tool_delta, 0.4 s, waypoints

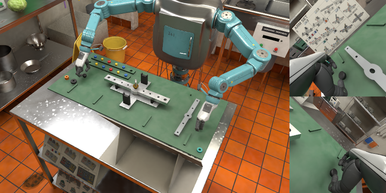R -351 945 1160, 0 100 0, -49 0 -87, 20, tips 17 22 106, 17 72 108, 6 44 74. L 282 945 769, 0 100 0, 49 0 87, 25, tips 16 -19 106, 17 -75 108, 7 -43 74. Base. Camera 978, 1 70 72, 100 -1 0

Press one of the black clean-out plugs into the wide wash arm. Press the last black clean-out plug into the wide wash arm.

R499498518500500500491t501505501i501491500m500500499 L502499518500501501491t501496500i500509500m500500500 B500499500
